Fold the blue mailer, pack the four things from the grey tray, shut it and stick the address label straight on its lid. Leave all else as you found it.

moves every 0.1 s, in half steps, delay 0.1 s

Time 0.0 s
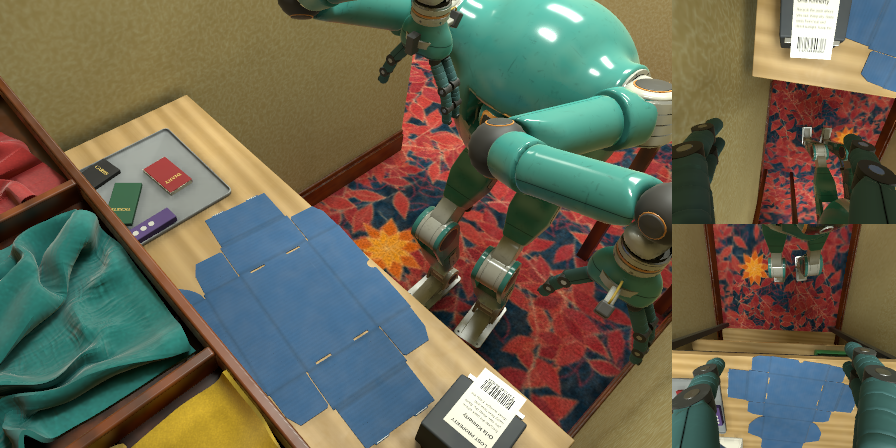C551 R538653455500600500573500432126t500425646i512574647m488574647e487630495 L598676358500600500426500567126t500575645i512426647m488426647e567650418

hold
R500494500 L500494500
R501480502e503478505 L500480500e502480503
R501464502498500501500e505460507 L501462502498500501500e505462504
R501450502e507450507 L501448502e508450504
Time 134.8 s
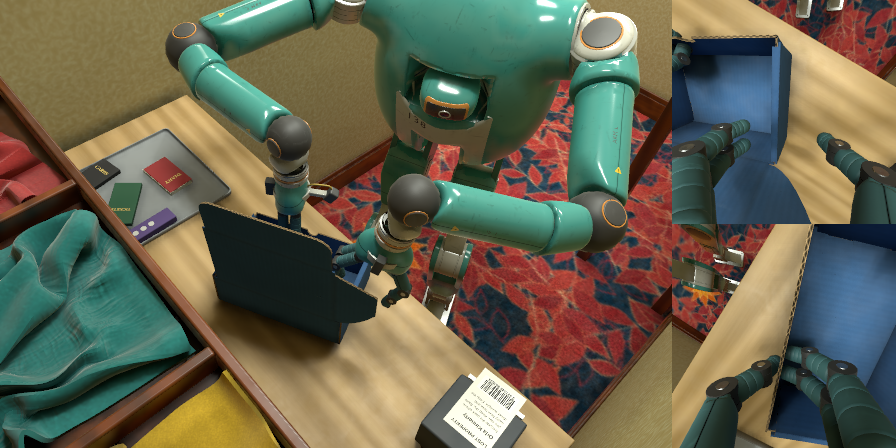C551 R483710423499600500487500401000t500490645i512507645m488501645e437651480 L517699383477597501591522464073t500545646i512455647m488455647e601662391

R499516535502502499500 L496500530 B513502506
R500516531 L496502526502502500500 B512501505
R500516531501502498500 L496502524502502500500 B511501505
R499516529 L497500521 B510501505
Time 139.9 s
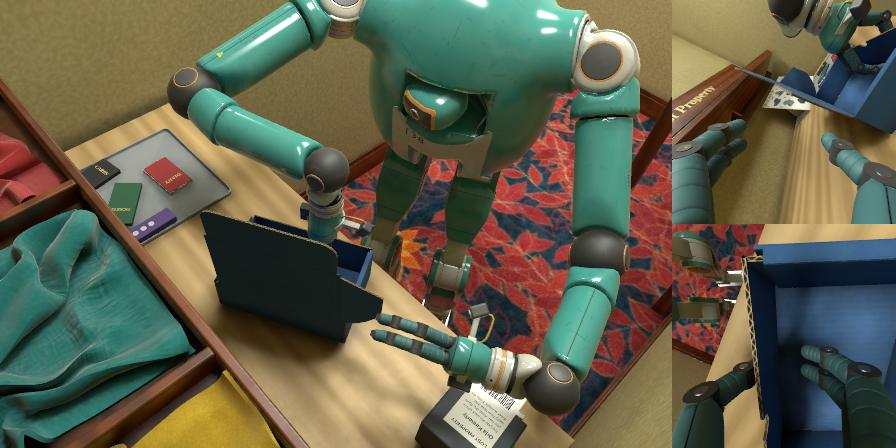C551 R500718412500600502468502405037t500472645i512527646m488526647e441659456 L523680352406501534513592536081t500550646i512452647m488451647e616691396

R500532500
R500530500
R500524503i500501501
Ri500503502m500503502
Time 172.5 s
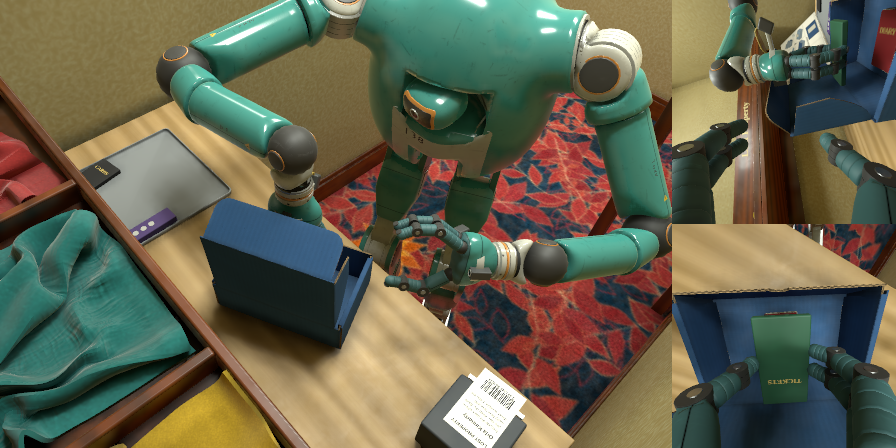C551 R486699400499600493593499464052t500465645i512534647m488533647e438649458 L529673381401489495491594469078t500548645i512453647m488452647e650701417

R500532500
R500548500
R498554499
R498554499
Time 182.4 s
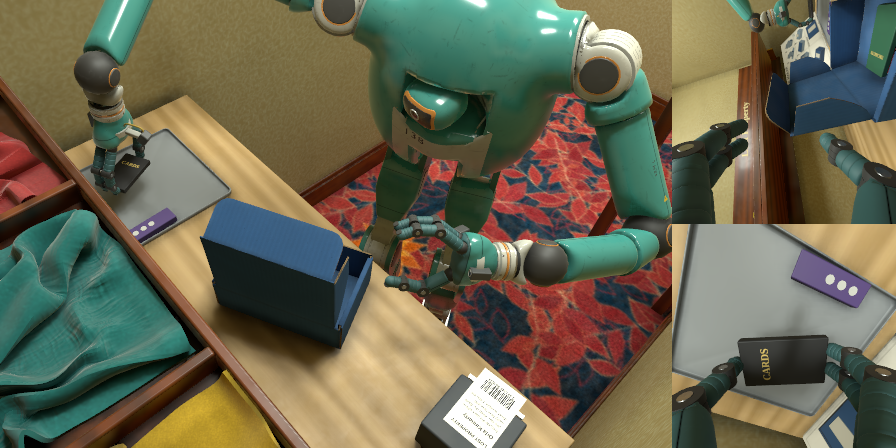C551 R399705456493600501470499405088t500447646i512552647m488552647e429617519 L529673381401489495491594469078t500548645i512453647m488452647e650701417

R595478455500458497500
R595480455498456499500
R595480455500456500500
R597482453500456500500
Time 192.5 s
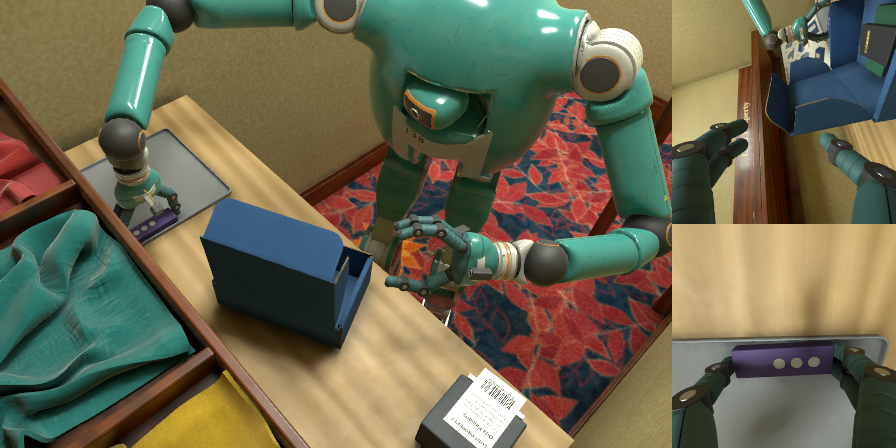C551 R410721435495600504428499430100t500441648i512557648m488557649e424643503 L529673381401489495491595469078t500548645i512453647m488452647e650701418

Rt500529499i500479500m500476500
Rt500529499
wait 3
R499504502
R500494503
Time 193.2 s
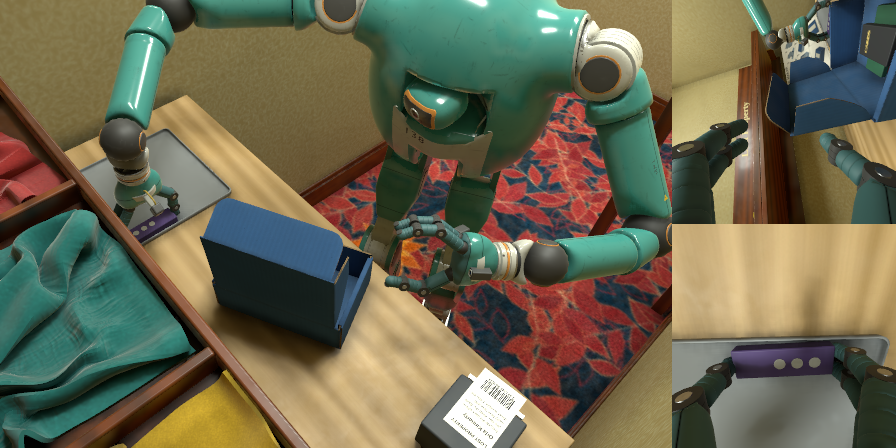C551 R410721435495600504428499430099t500441646i512557648m488557648e424643503 L529673381401489495491594469078t500548645i512453647m488452647e650701418

R502480501502498501500
R513452500500492500500e500468507
R531434499500482500500e500458510
R556438500500466500500
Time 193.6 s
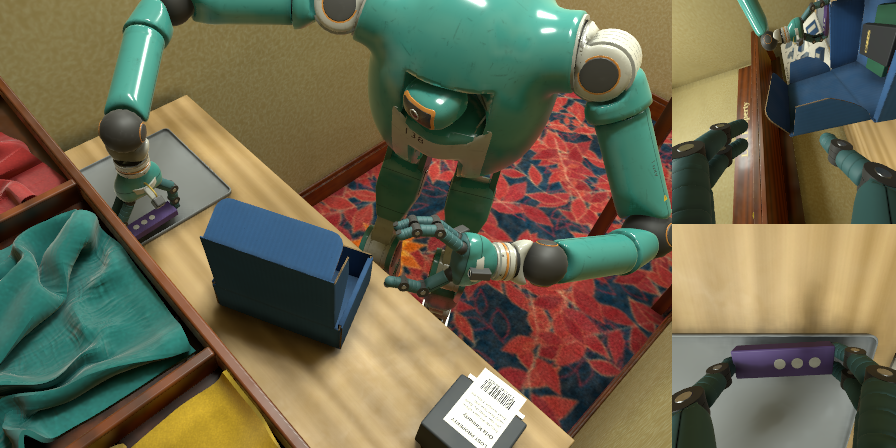C551 R412714435494600504431499427099t500441646i512557648m488557648e424640504 L529673381401489495491595469078t500548645i512453647m488452647e650701417

R577454498500454500500
R584464496500450500500
R586464493501450498500
R586464490501450498500
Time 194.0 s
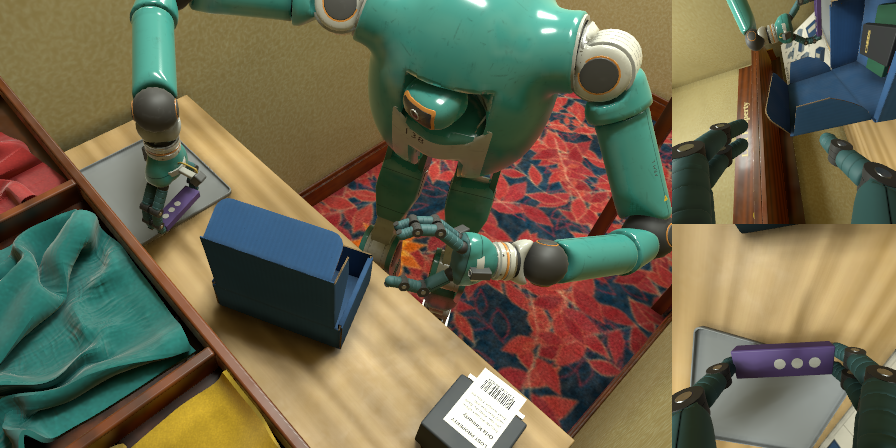C551 R428705434493600501459498409099t500441646i512557648m488557648e425634506 L529673381401489495491594469078t500548645i512453647m488452647e650701417

R585468487500448500500
R583472483500448500500
R583476481501450498500
R578480477501450498500
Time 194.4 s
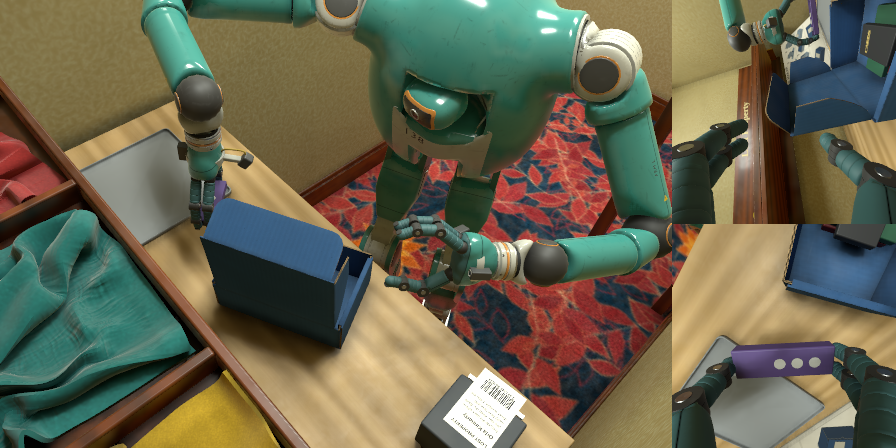C551 R447698431493600499497499400099t500441646i512557648m488557648e424635502 L529673381401489495491594469078t500548645i512453647m488452647e650701417

R576484473500450500500e503522447
R573490468500450500500
R569496462500450500500
R566502460501450498500
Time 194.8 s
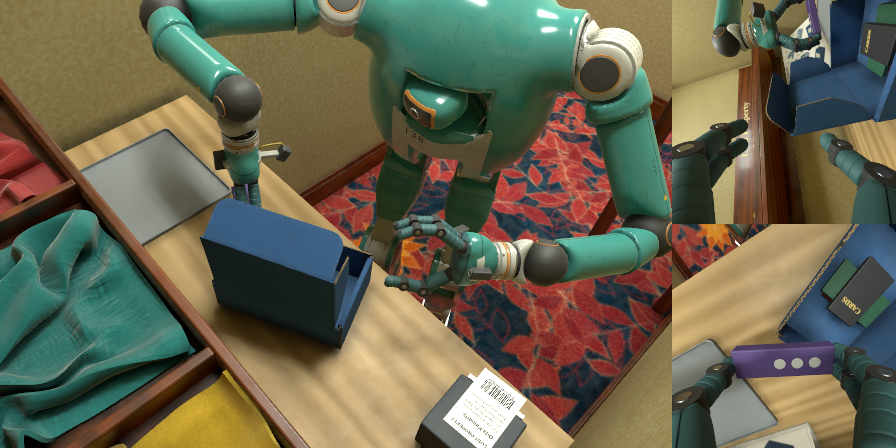C551 R463695424493600497535499406099t500441646i512557648m488557648e425640489 L529673381401489495491594468078t500548645i512453647m488452647e650701418

R560504458498450499500
R555508454498450499500
R551512451500450500500
R546512447500448500500
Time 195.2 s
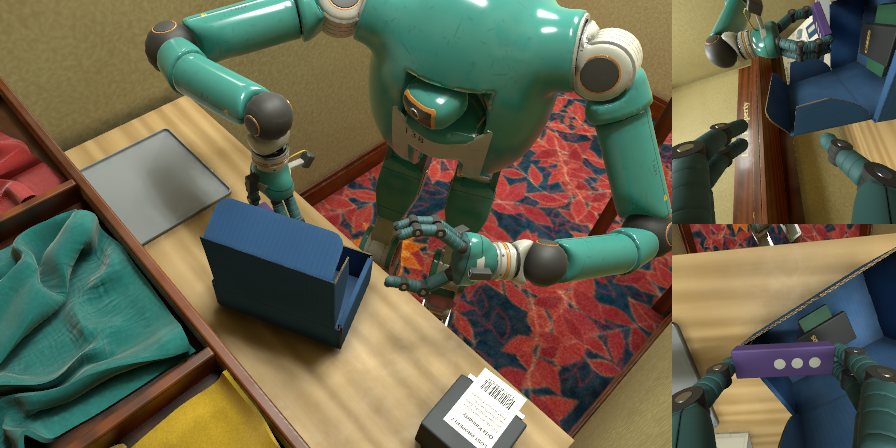C551 R476696414496600495567499426099t500441646i512557648m488557648e430647474 L529673381401489495491594469078t500548645i512453647m488452647e650701418

R543512444498448499500
R535512444497450500500
R529510446497454500500
R516504467500470500500
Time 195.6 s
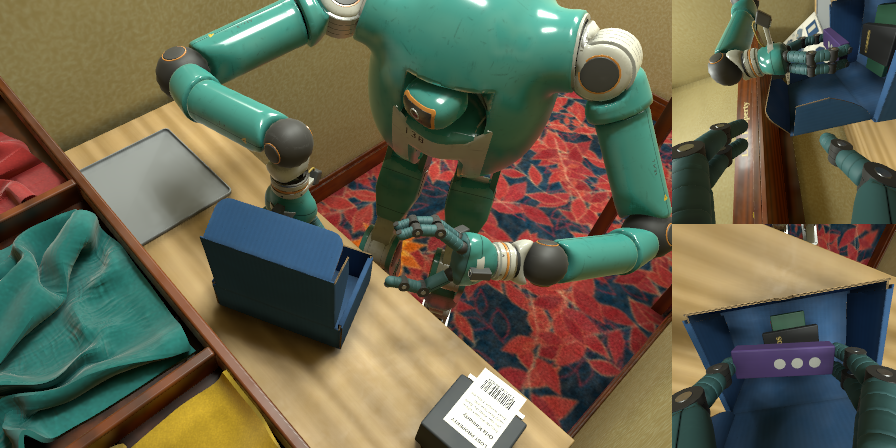C551 R485699402498600494590499457099t500441646i512557648m488557648e436651462 L529673381401489495491595469078t500548645i512453647m488452647e650701418

R505500491500490500500
hold
hold
R500524500
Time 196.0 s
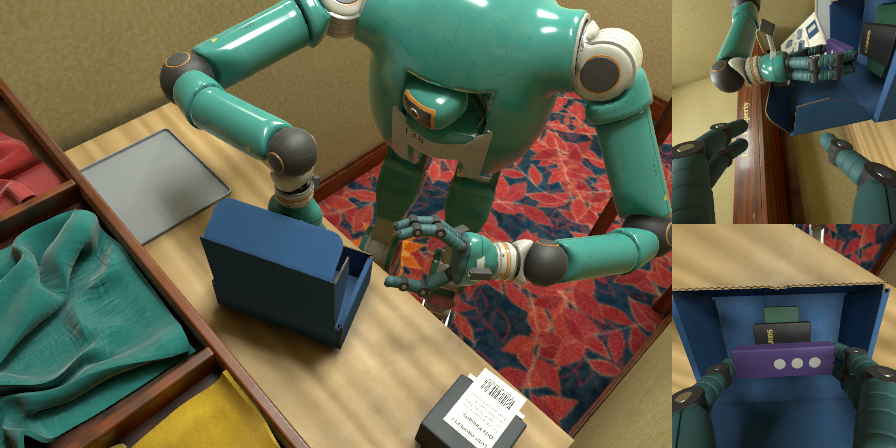C551 R486699399499600493594499465099t500441646i512557648m488557648e438652458 L529673381401489495491594469078t500548645i512453647m488452647e650701418

R500548500
R500556503
R500548503
R500532503
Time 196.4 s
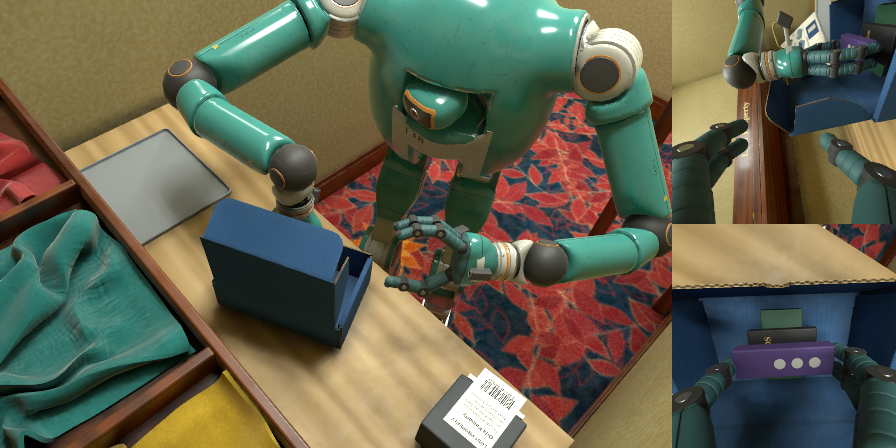C551 R486709400499600494594499465099t500441646i512557648m488557648e439656459 L529673381401489495491595469078t500548645i512453647m488452647e650701418

hold
hold
hold
R500502500
R500506500
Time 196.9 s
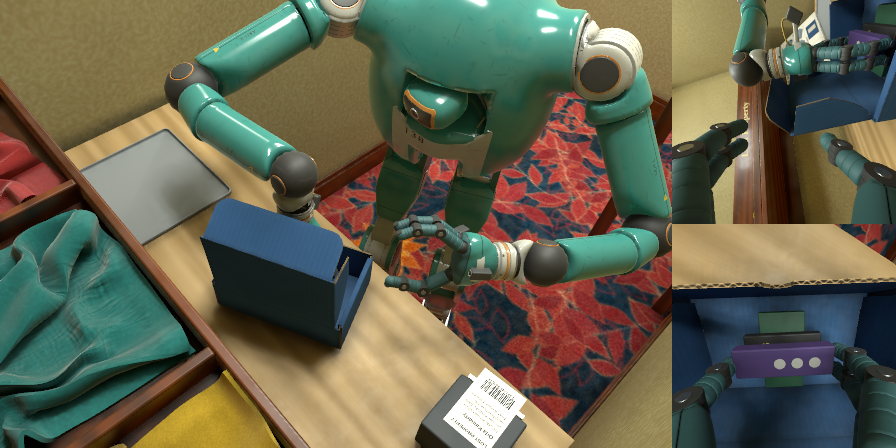C551 R486711400499600493594499465099t500441646i512557648m488557648e439658460 L529673381401489495491594469078t500548645i512453647m488452647e650701418

R500510500
R501510498
R501510498
R500512500
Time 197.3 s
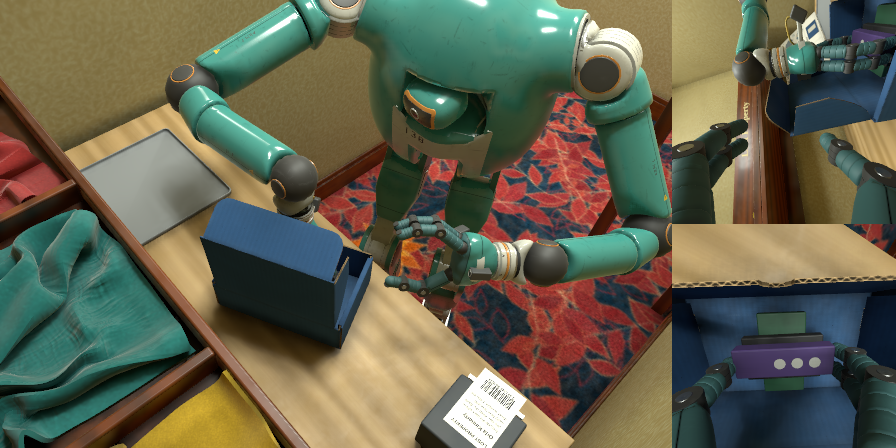C551 R486714400499600493594499465099t500441646i512557648m488557648e439659460 L529673381401489495491595469078t500548645i512453647m488452647e650701418

R500512500
R500498500
hold
hold
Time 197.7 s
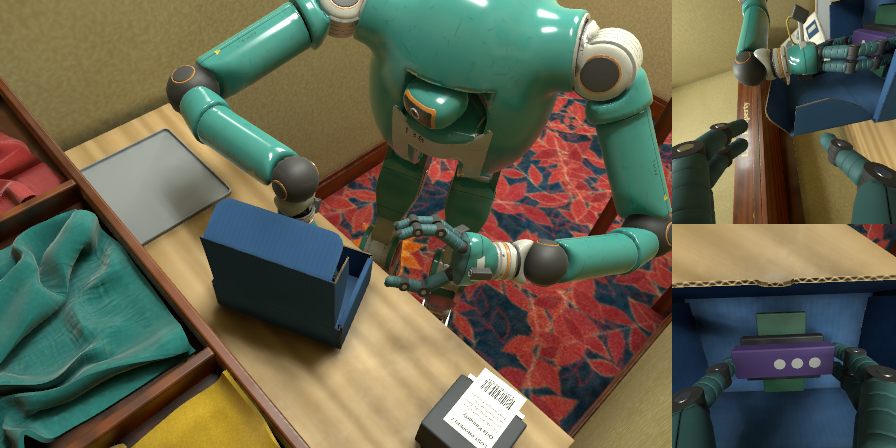C551 R486714400498600494594499465099t500441646i512557648m488557648e439659460 L529673381401489495491595469078t500548645i512453647m488452647e650701418

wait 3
Rt500516501i500488501m500486501
Rt500501500i500499500m500499500
Rt500499500i500501500m500501500
Rt500498500i500503500m500503500
Rt500497500i500504500m500503500
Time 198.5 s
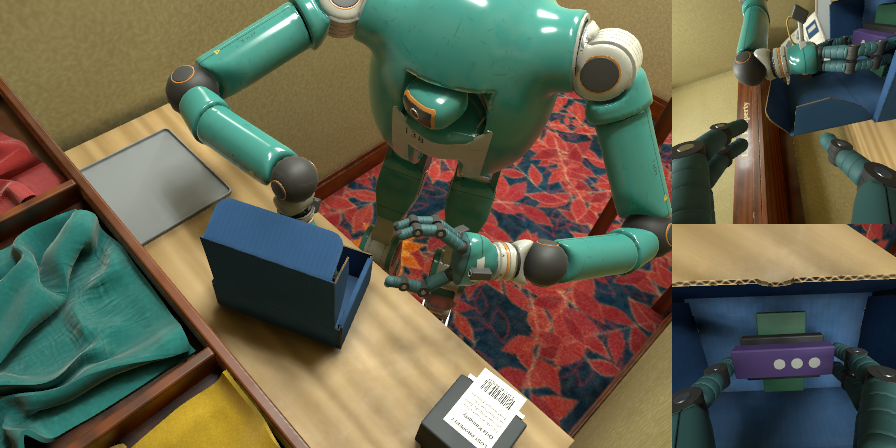C551 R486714400499600493594499465102t500439646i512559647m488559648e439659460 L529673381401489495491594469078t500548645i512453647m488452647e650701418

Rt500492500i500507500m500507500
Rt500493500i500505500
Ri500503499m500504499
Rt500499500
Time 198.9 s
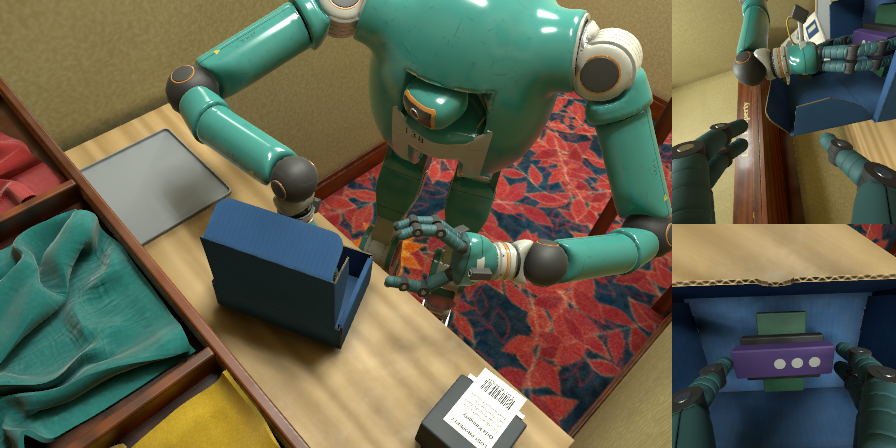C551 R486714400499600493594499465116t500432646i512565647m488565648e439659460 L529673381401489495491594469078t500548645i512453647m488452647e650701418

Rt500501500i500501500
Rm500501499
Ri500501500
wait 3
R500498500
R500496500
hold
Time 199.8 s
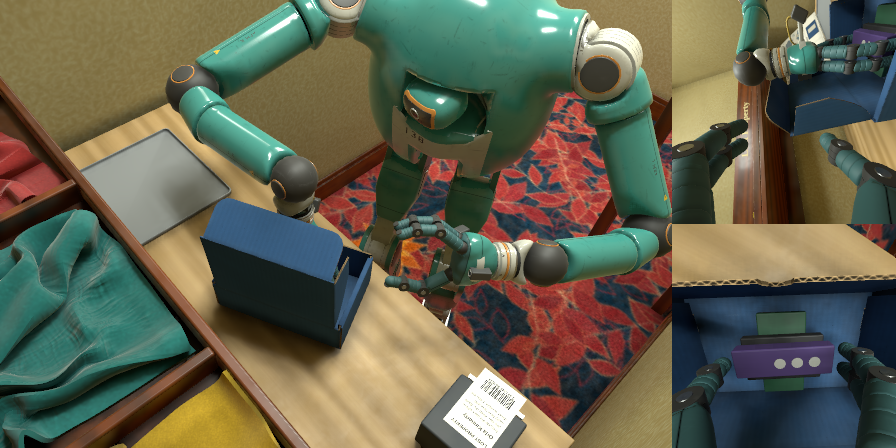C551 R486713400499600493594499465117t500432646i512567647m488567647e439659460 L529673381401489495491595469078t500548645i512453647m488452647e650701418

hold
hold
R500474500t500507500i500493500m500492500 L499508504506496489500t500492500i500507500m500507500
R500450500t500512500i500489500m500488500 L497516510512492481500t500487500i500512500m500512500e536450462
R500440500i500489500m500488500 L497514513511490479500m500512500e516476482
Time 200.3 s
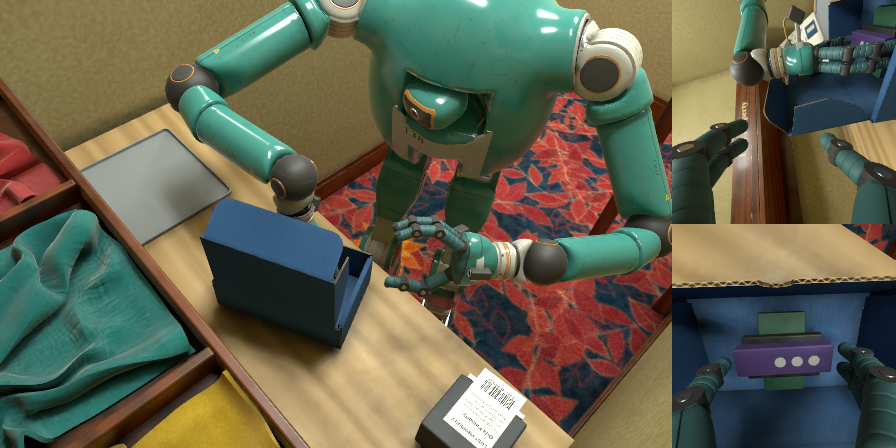C551 R486711400499600493594499465115t500434646i512565647m488565647e439658460 L528674381401492493494595470076t500547645i512454647m488453647e652698415

R504444508504504498500t500507499i500489499m500488500 L495522516514490475500t500489500i500512500m500512500e486520515
R516444522509516489500t500505500i500489500m500488500 L493536520520486467500t500489500i500512500m500512500e462544529
R528456536513528483500t500504500i500489500m500488500 L490552520524480463500t500488500i500512500m500512500
R530472546518536476500t500506500i500488500m500488500 L485564513523478460500t500488500i500513500m500513500
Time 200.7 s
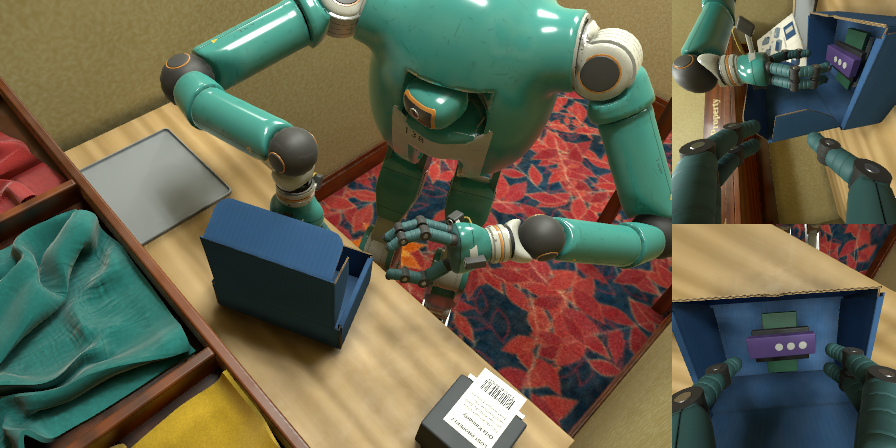C551 R488698402502600496592497460088t500445646i512551647m488550647e438652459 L527680385402513485515597481047t500532646i512468647m488468647e650700416

R527480546521540473500t500508500i500490500m500495500 L478568509523480460500t500489500i500512500m500512500
R522484547522542471500t500509500i500495500m500495500 L476566505523482460500t500494498i500506498m500506498
R514484544523542470500t500509500i500497500 L477558500523482460500t500498500i500503500m500503500
R508480539523540470500t500499500i500499500m500499500 L480548500523482460500t500495499i500505499m500505499
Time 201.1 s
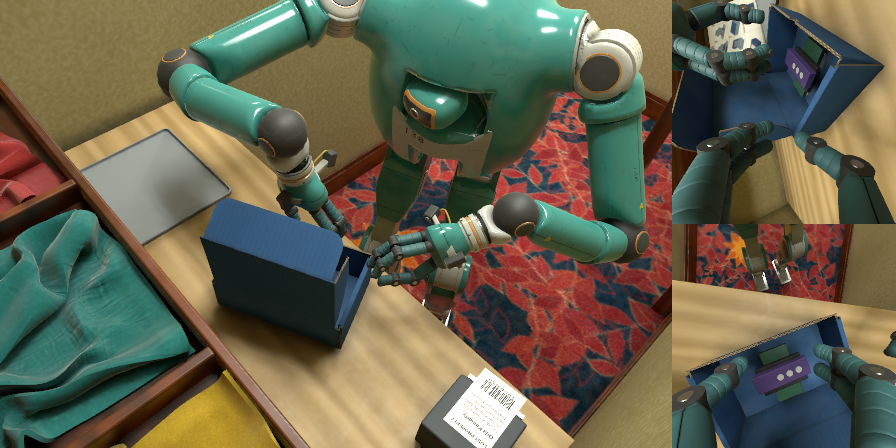C551 R495693412521598506574488434070t500453646i512539647m488540647e436653464 L524695386413544476544590503020t500519645i512482647m488481647e637706417

R502478537523538470500t500504499i500493499m500493499 L484536501520486467500t500486495i500511497m500511497
R493478535523540470500t500502500i500499500m500499500 L494518501511492483500t500499500i500501500m500501500
R487478530523540470500t500505500 Lt500493498i500506498m500506498
R481474528524538468500t500504500i500499500m500499500 Lt500507503i500495502m500496502
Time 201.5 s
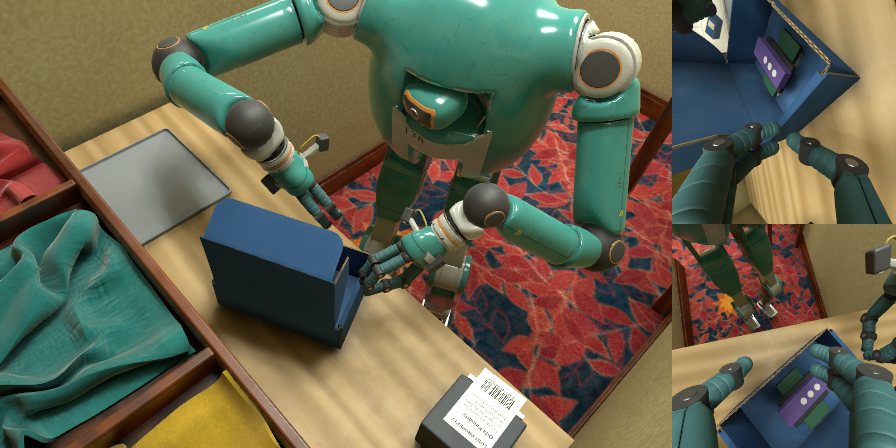C551 R496688421545588512547487413061t500458645i512536646m488536646e431654475 L521703386428565475561576520005t500510642i512489645m488488645e625705412

R475472523524538468500i500501500m500501500
R468472518524538468500t500501500
R461472515524536468500e487482563
R456470512524536468500e489480560
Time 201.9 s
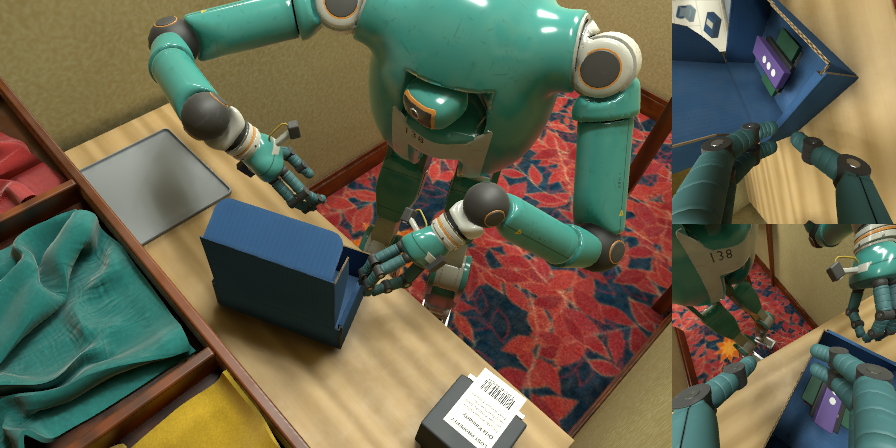C551 R491682426568573509517496402059t500461646i512537646m488537646e427652489 L521703386428565474562576520014t500516645i512485646m488485646e625705412

R451470505524536465500e493482555 L500504500
R446470499522534464500e497492543 L500514500
R440470492522534464500e499498534 L500522500
R435472486524534463500e502514524 L500526500
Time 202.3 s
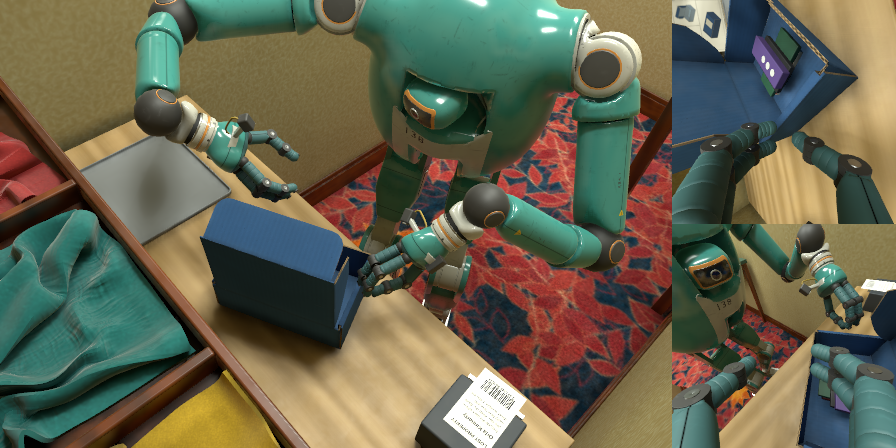C551 R481675427585552499492513401059t500461646i512537646m488537646e425649501 L521704386428565474562576520016t500517645i512484647m488485647e626705413

R434472477524532463500e506540512 L500520500
R430474469522530461500e511562496 L500510500
R426480458520530460500e516576482 Li500502500
R423482449520530460500e521576466
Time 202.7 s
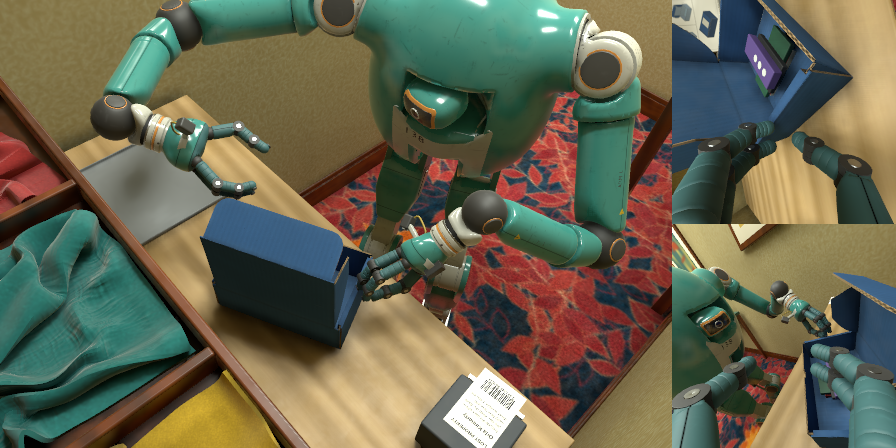C551 R467668422595528484474535410059t500461646i512537646m488537646e426656504 L521707386428564475561577519017t500517645i512481647m488485647e627707415

R425486437519530459500e527574448 Li500504499
R426490426516528459500e531564430 Li500505499
R429498415516526459500e531546418
R435502407514524463500e531526408 Li500505499
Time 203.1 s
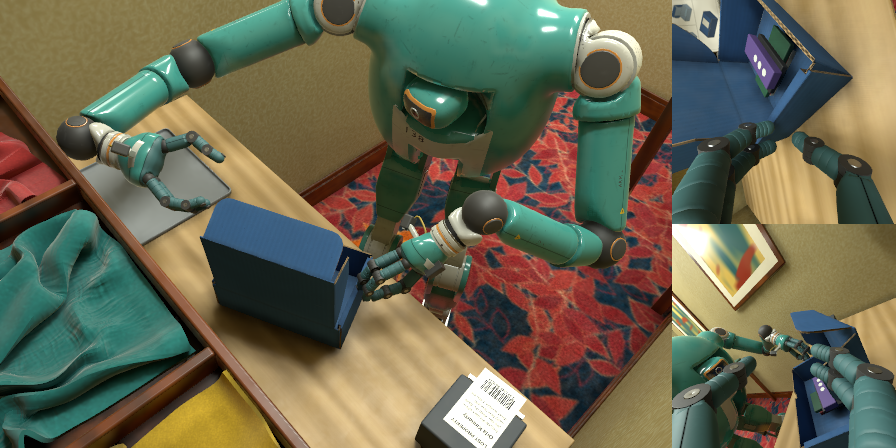C551 R450664409593502464469555422059t500461646i512537646m488537646e432672494 L521707386427564475561577519017t500517645i512482647m488485647e627706415

R453502423509518472500e528512421 Li500506499
R479502459505508486500
R495500486502504497500 Li500507499
hold
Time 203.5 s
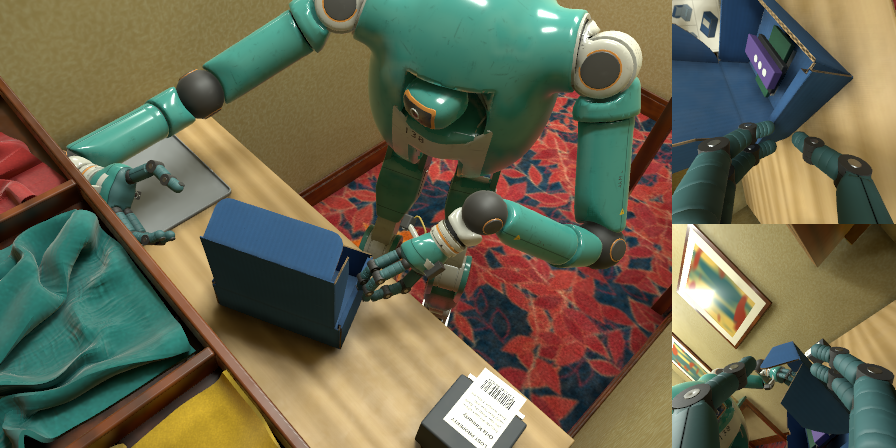C551 R439664394587486453473567431059t500461646i512537646m488537646e437675478 L521707386427564475561577519017t500517645i512482647m488485647e627706415

hold
R529500472503500500500t500494500i500506500m500506500 Li500508499
R561502451507500498500
R581504454507500498500
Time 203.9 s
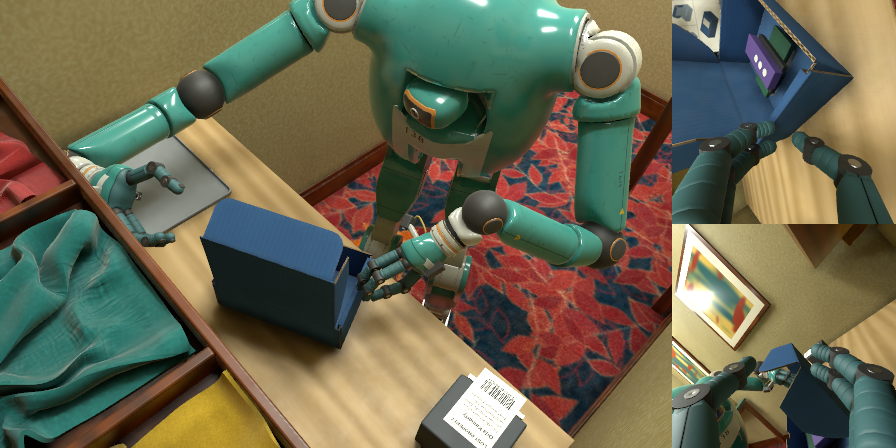C551 R441664392586486452473568432061t500460646i512538647m488538646e438676478 L521707386427564474561577519016t500517645i512482647m488485647e627706415

R582506469506502499500m500503500 Li500508498
R569506485504502498500
R554508499500500500500i500501500
R535514520491494511500 Li500509497
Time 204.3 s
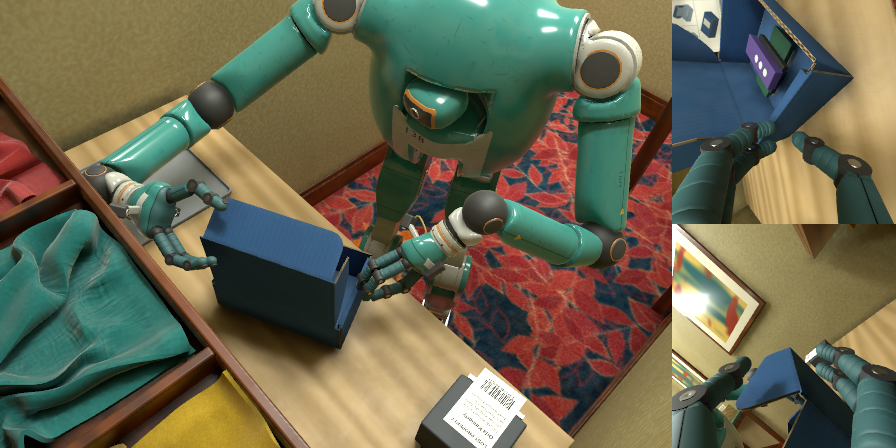C551 R458665384586487451473571435071t500455646i512543646m488543646e441683479 L521707386427564475561577519016t500517645i512483647m488485647e627706415

R522520540480488523500
R517524551475484529500e489496524
R518524552476484532500 Li500509497
R519526545475484536500
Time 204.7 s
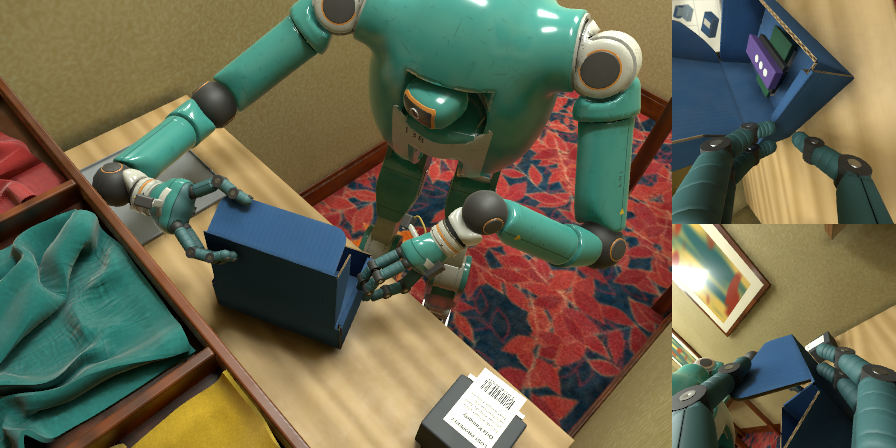C551 R465669392591494458469558425072t500455646i512543646m488544646e441685483 L521707386427564475561577519016t500517645i512483647m488485647e627707415

R519528537476486542500t500501500m500499500
R519532535476486545500 Li500510497
R519534535475486546500
R521538529478488549500m500498500
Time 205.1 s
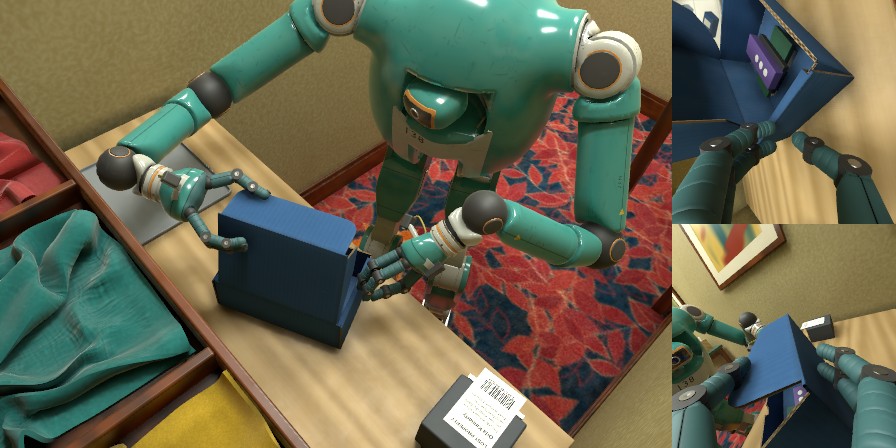C551 R469675401593515468464533413073t500455646i512543646m488545646e438683488 L521707386427564474561577519016t500517645i512483647m488485647e627707415

R521544521481492548500
R524548518481494548500
R523552515482498547500m500497500 Li500510497
R521554511480500545500
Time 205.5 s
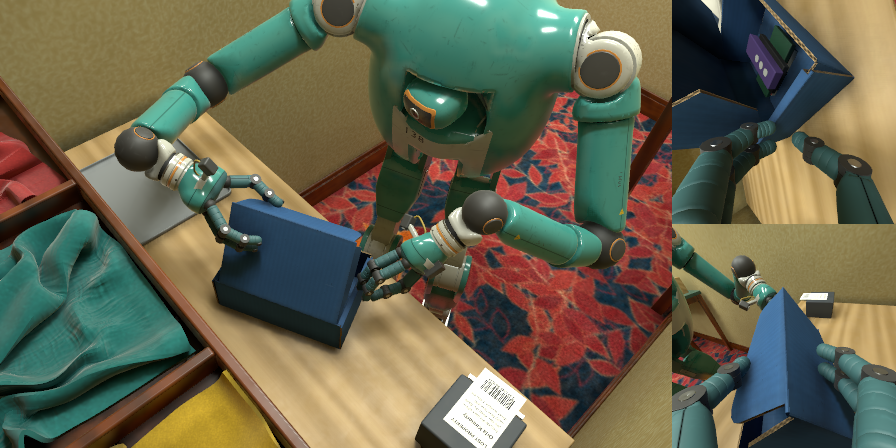C551 R474685406585543470464505407073t500454646i512543646m488545646e436681495 L521707386427564474561577519016t500517645i512483647m488485647e627707415

R518556509480502540500t500503499m500496500
R515552514486504532500t500502500i500499500m500497501 Li500511496
R512544517492504524500t500506500i500496500m500496500
R507528510t500509500i500494500m500493500
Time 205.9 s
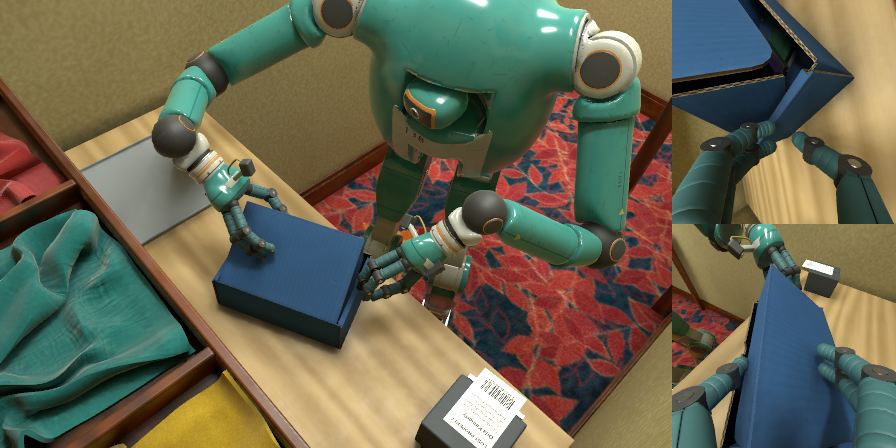C551 R477696410568562461466480408074t500453645i512543646m488545646e436681503 L521707386427564474561577519016t500517645i512483647m488485647e627707415

Rt500507500i500495500m500493500
R498506499503502500500i500498500m500493500
Rt500504500 Li500511496
Rt500503500i500502500m500494500
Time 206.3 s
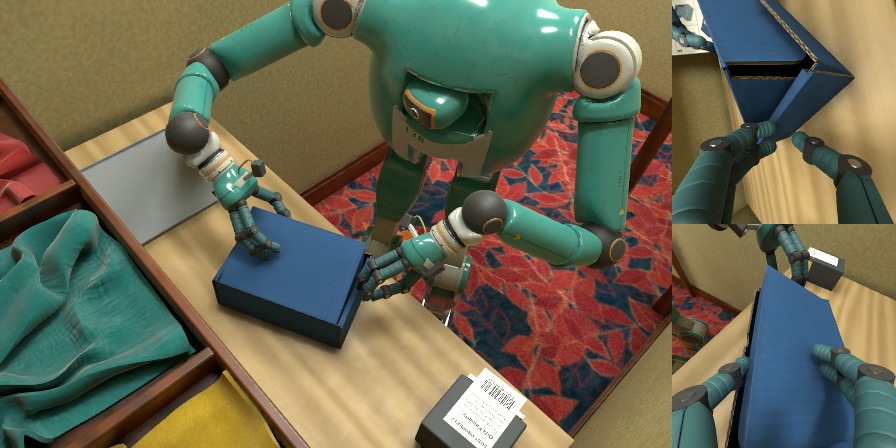C551 R478699411564565459467475409071t500455646i512538646m488547646e436681507 L521707386427564474561577520016t500517645i512483647m488485647e627707415

Rt500502500m500495500
R498506499505500496500t500501500i500503500m500496500 Li500512496
R502510507515502497500t500501500
R505514514527504498500t500501500i500502500
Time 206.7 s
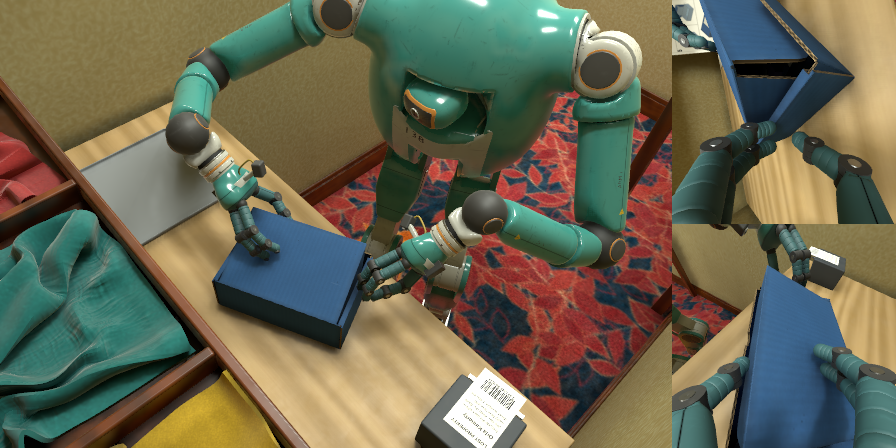C551 R478700412564566460467477408073t500454646i512540646m488548646e436681506 L521707386427564474561577520016t500517645i512484647m488485647e627707415

R504520511536502495500t500503500i500501500m500493501
R504522505539502492500t500500499i500503500m500493501
R502516501526502495500t500499500
Rt500499500i500502500m500494500
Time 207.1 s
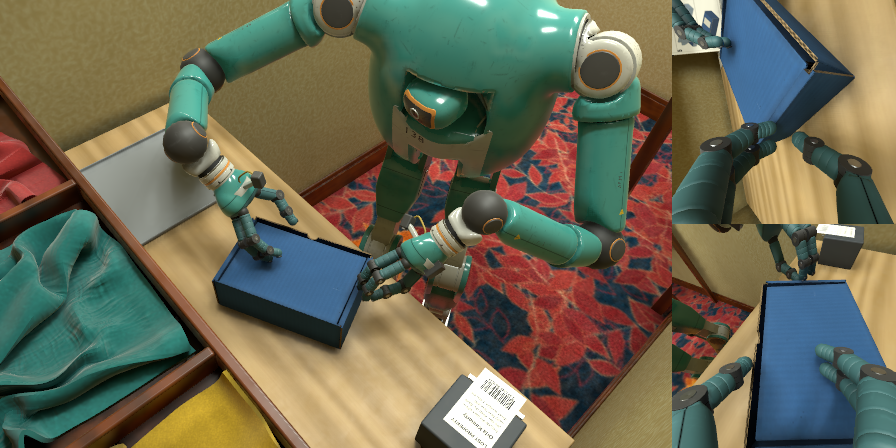C551 R479702413565571474465498406072t500456645i512542646m488547646e434678501 L521707386427564474561577520016t500517645i512484646m488485647e627707415

Rm500493500
Rm500492501
Rm500491501
Rm500490501
R500510503t500504500i500496500m500491501 L500504500i500507498
R500486503t500512500i500488500m500486501 L500480500t500497499i500505499m500503499
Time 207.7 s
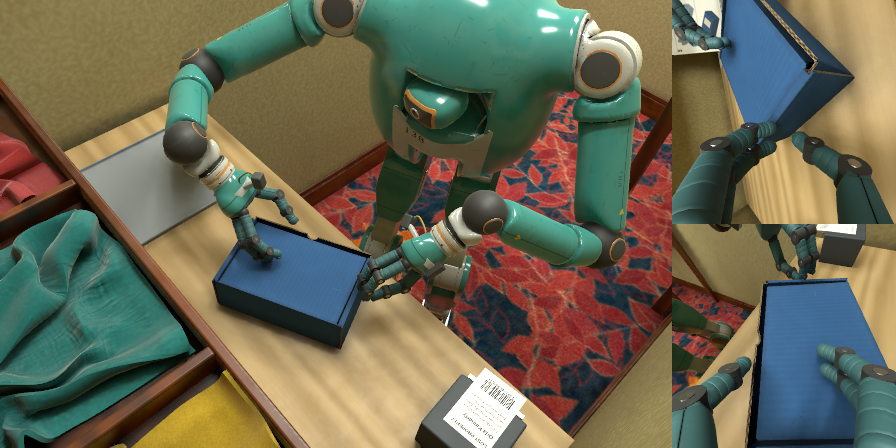C551 R479702413565572475465498406073t500455645i512543646m488547646e434678500 L521707386427564474560577520016t500517645i512484647m488485647e627707415

R506462499t500512500i500488500m500487501 L501450498t500495498m500504498
R538458474500502500500t500512500i500488500m500488500 L514416495497504498500t500494498i500502499m500505498
R572478449494502505500t500512500i500488500m500488500 L530400490497506498500t500501501i500497501m500499501
R592492439486504512500t500510500i500489500m500488500 L535396487497506498500
